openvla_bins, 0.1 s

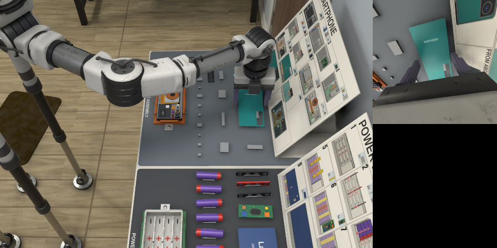R 193 -69 1194, 4 62 79, 100 3 -7, 78. Base. Camera 936, -4 -61 -79

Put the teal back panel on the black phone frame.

129 130 129 128 128 128 181 128 128 128
